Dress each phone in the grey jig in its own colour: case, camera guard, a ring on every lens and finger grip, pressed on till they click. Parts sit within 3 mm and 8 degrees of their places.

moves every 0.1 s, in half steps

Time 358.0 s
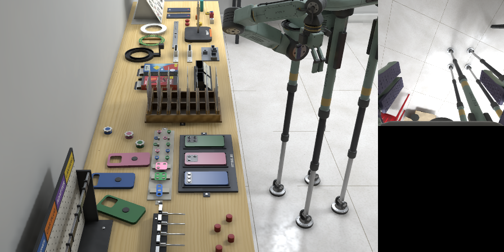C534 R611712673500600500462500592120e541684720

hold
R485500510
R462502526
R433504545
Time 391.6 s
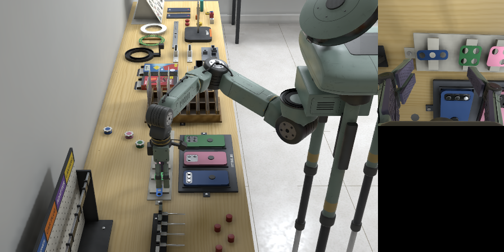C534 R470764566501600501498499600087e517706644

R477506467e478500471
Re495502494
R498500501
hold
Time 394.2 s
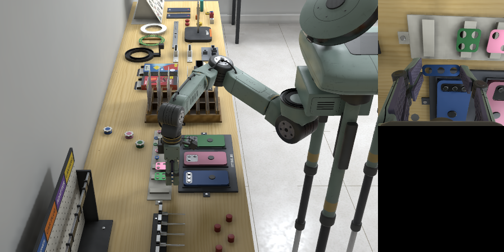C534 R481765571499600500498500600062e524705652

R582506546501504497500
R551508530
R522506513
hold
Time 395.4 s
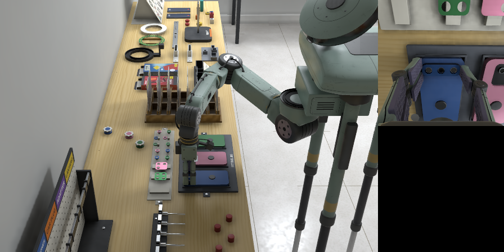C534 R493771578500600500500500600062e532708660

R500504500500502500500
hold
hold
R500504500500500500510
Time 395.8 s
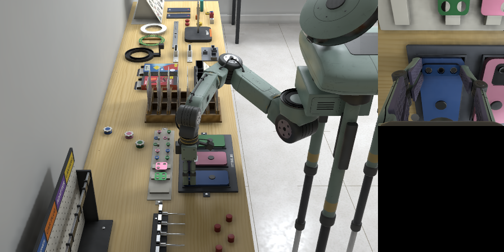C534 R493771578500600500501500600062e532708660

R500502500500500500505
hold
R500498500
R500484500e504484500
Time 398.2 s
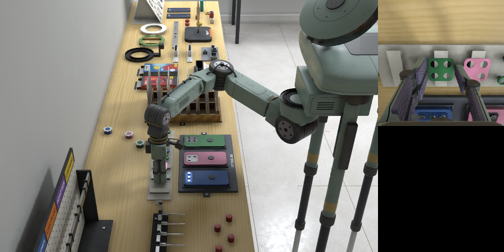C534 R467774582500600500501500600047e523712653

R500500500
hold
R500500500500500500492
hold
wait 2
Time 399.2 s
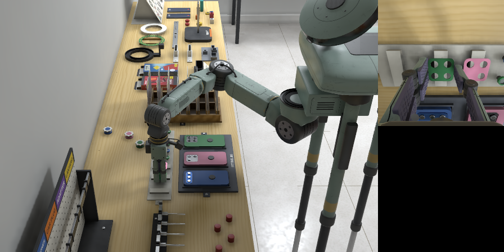C534 R467774582500600500501500600042e523712653

R503460505e507476501
R515456530e529476521
R532464558e550484542
R543472584e572490558
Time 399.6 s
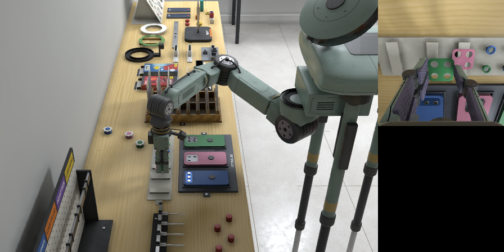C534 R469766586499600501501499600042e529707657

R549478596e585496562
R553486603e593500560
R552492602e594506553
R553500603e596512548
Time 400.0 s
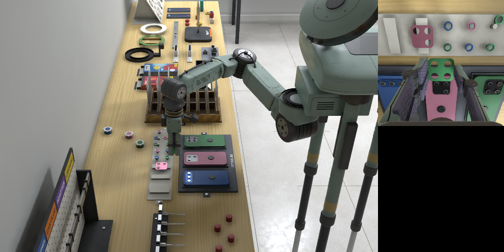C534 R481762609499600500501500600042e549707670

R553506603e597514541
R551512600e596516534
R548514594e590518526
R541514580e574518518
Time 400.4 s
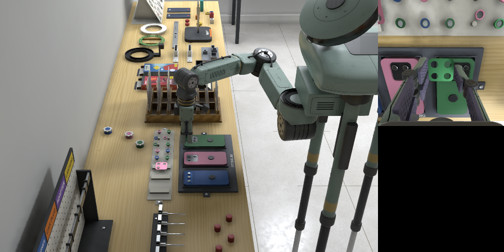C534 R492764630499600500501500600042e569711677

R529510557e552510509
R515506530
hold
hold
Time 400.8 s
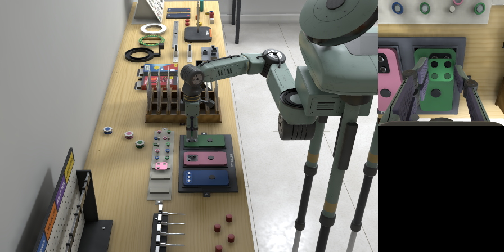C534 R496765638500600500501500600042e577713679

hold
hold
R500516500
R499530498
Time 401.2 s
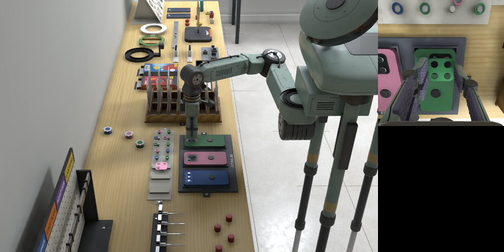C534 R496766638500600500501500600042e577713679

R499530498
R499520498
R500510500
R500506500
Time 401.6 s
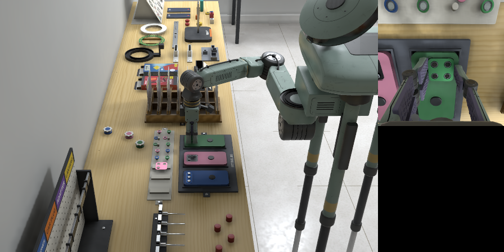C534 R496771638500600500501500600042e576716679

hold
hold
R500502500499500498510
R500502500499500498505
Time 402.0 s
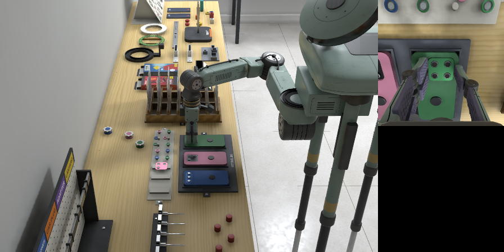C534 R496771638500600500501500600046e576716679

R500502500500500500500
R501498502
R500486500
R497470495
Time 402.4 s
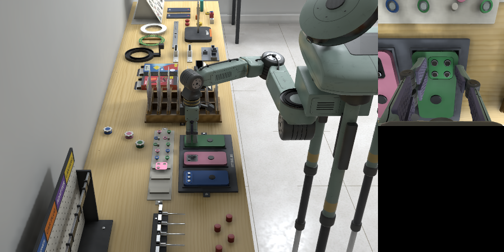C534 R496770638500600500501500600047e576716679

R482462473e469472491
R464464447e441468485
R447472426e414472476
R437478411e399478468
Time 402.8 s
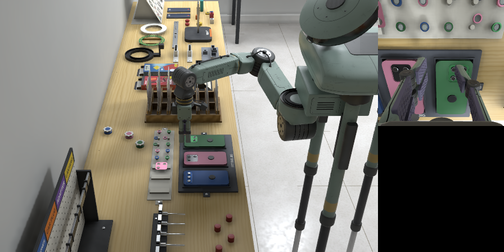C534 R488762626500600500501500600047e565710676

R435488407e399486464
R434500406e397490456
R435510407e404494452
R439516410
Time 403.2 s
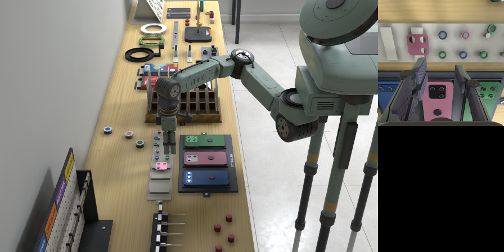C534 R474762606501600500501500600047e544707667

R449516427
R463512449
R479506472
R493502490
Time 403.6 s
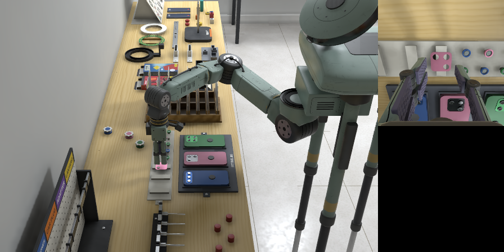C534 R467765597501600500501500600047e532708660

hold
hold
R500528500
R500552500e500520504
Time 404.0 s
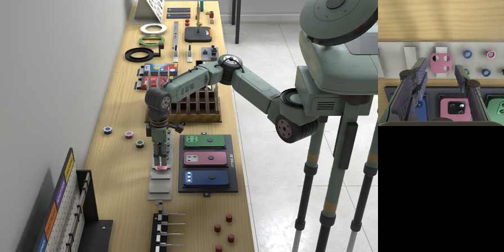C534 R467768597500600500501500600047e532710660

R501550502
R501528502
R500512500
hold
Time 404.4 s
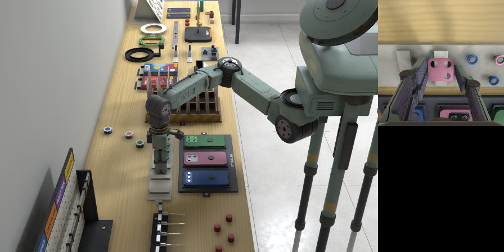C534 R467774597500600500501500600047e532713661

R500500500
hold
R500500500500500500492
R500500500
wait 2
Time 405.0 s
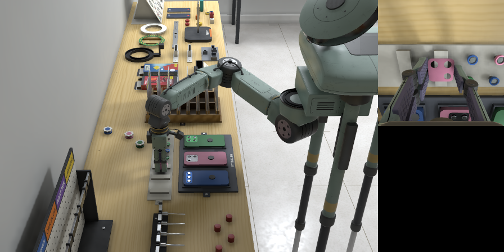C534 R467774597500600500501500600042e532713661

hold
hold
R500496500500500500495
R500478500
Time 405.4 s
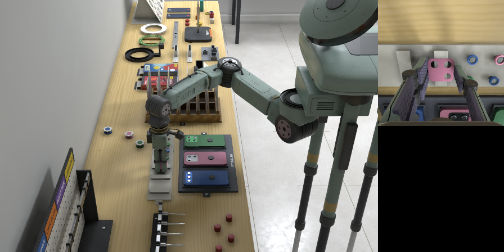C534 R467774597500600500501500600042e532712661

R505460502
R536456513
R573462524e558476535
R600478534e584482550
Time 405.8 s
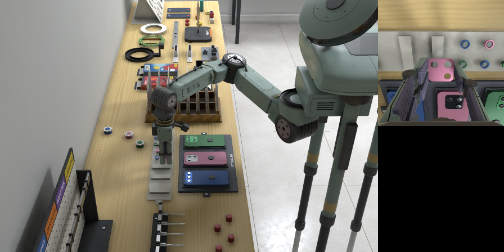C534 R475765600499600500501500600042e538709664

R611492538e596492552
R596504534
R575508525
R539506511
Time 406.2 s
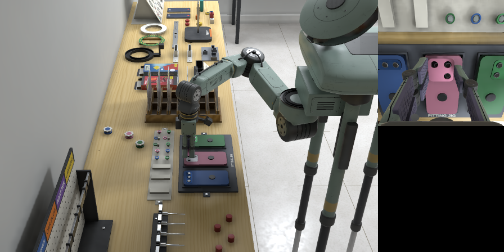C534 R493765606499600500501500600042e556708673

hold
R501502502
hold
R500502500
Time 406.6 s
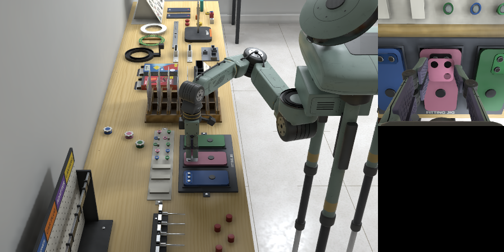C534 R496765607500600500501500600042e557709674

R500516500
R499530498
R500528500
R500518500
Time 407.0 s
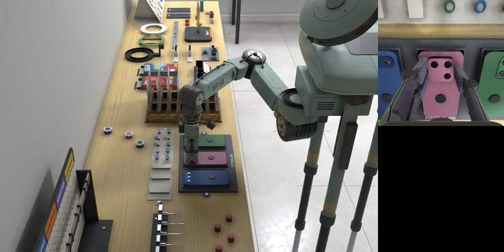C534 R496770607500600500501500600042e556711674

R500510500
R500506500
R500504500
hold
hold
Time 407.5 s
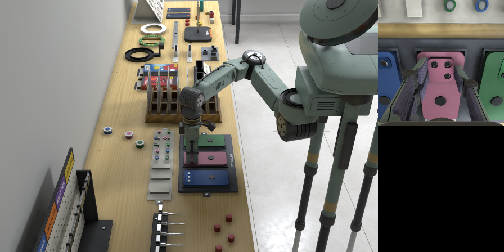C534 R496771607500600500501500600042e557712674

R500502500500500500510
R500502500500500500505
hold
R498498501
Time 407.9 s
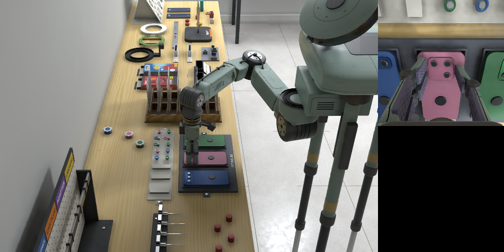C534 R496771607500600500501500600047e557712674

R498486501e501486497
R494472501
R471466510500498500500
R443470525500494500500
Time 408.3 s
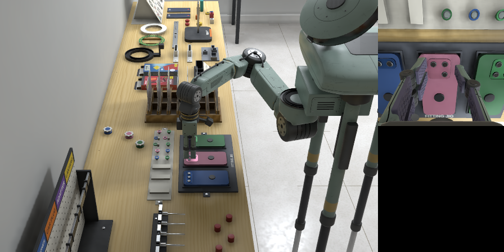C534 R492766608500600500500500600047e556709673

R417478535500492500500
R404490540500492500500e456496480
R404504540502492499500
R405512539501494502500
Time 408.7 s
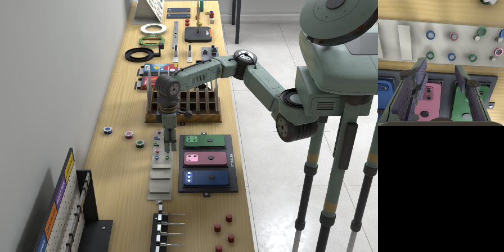C534 R473764617501600500494500600047e547709670

R420516532501494502500
R441514525
R469508514
R490504503501498502500
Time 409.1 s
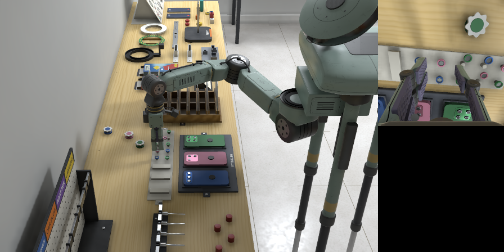C534 R463766621501600500492500600047e540712666

hold
R500500500
R501500502501500502475
R500506500
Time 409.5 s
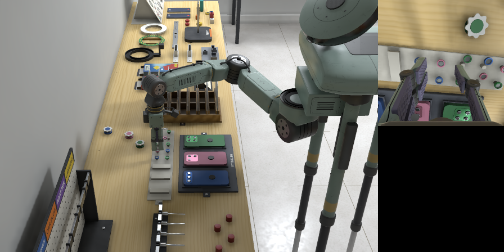C534 R463766621500600500491500600045e540712667

R500512500
R498514501
R498514501e500500500
R500514500
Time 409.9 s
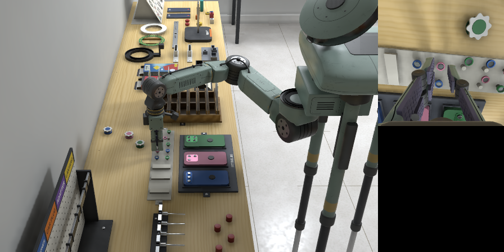C534 R463769621500600500491500600022e540713667

R500514500
R500516500
R500518500
R500512500
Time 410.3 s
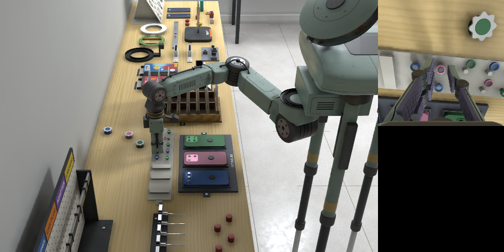C534 R463773621500600500491500600022e540715667

hold
hold
R502500499500502500487
hold
R500500500500500500500
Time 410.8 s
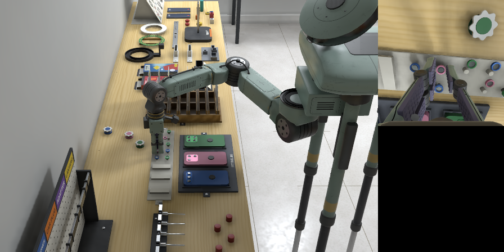C534 R463773621500600500492500600015e540715667

hold
hold
hold
R500500500500500500494
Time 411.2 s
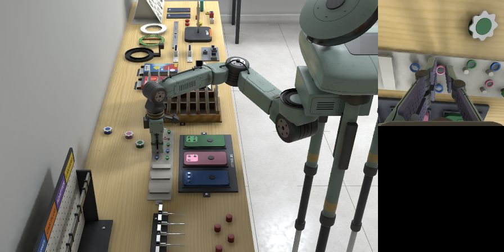C534 R463773621500600500491500600014e540715667

R500500500500500500504
R500496500
R500478500
R505460497500496500500
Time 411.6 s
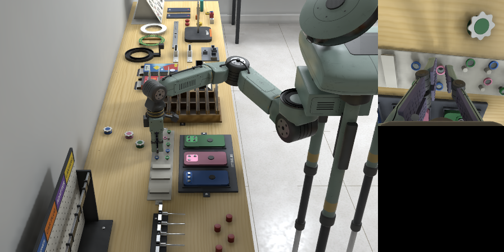C534 R463770621500600500491500600014e540714667

R526458485500478500500e513478504
R553466471500458500500e526480511
R576478459500440500500e533492517
R586488454499430498500e534504519
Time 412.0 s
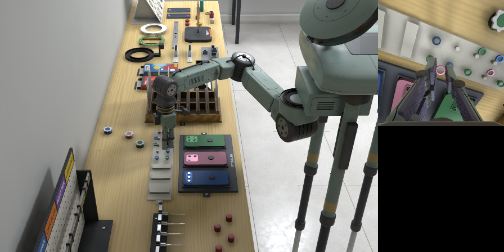C534 R475764614499600501459499591014e545711669

R592502451501424497500e529512517
R586512454501428497500e522516513
R572514461499440498500e519514511
R555512472499456498500e513514507
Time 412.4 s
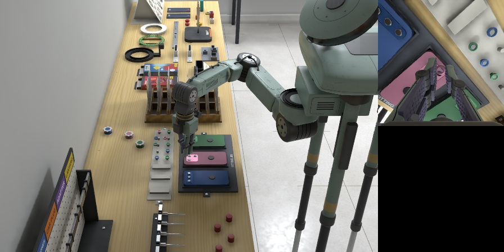C534 R490765606499600501425499566014e551713672

R530506485499476498500
hold
hold
hold
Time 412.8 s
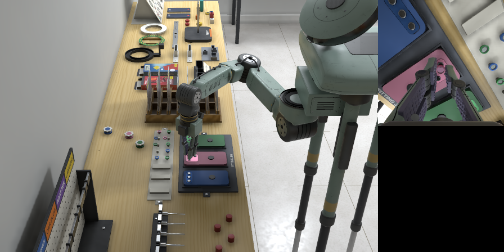C534 R493766604500600500418500558014e551715673

R500514500
R498526501
R498524501
R500514500
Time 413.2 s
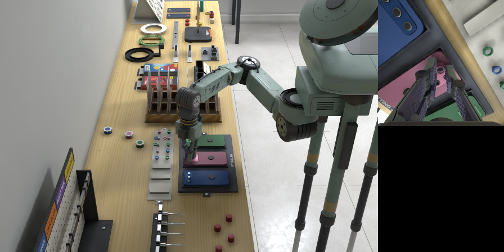C534 R493770604500600500418500558014e551717673

R500512500
R500514500
R500514500
hold
hold
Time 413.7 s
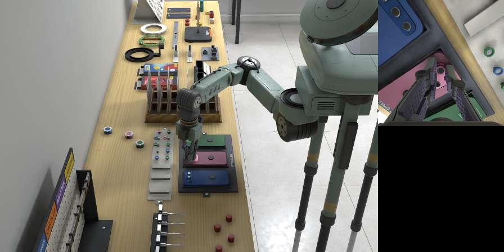C534 R493771604499600500418499558014e551718673

R500508500499500498510
R500502500499500498505
hold
R500500500
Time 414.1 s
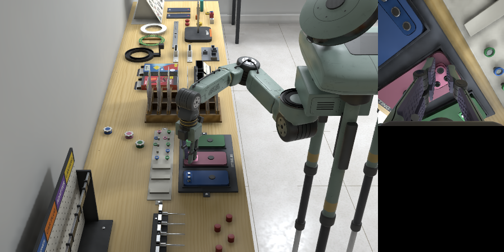C534 R493771604500600500418500558019e551718673

R500488500
R497474504500496500500
R484466526500474500500e507486501
R468470552500450500500e513494504
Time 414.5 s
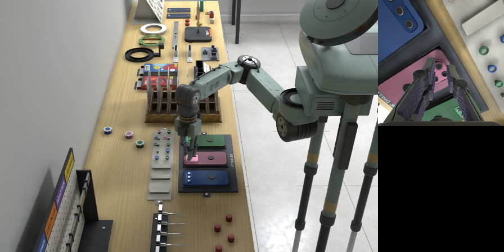C534 R492766606500600500414500551019e552716673

R454476573500430500500e512508505
R445480586500418500500e512506505
R443488592500412500500e513484503
R443496592501412502500e507486501
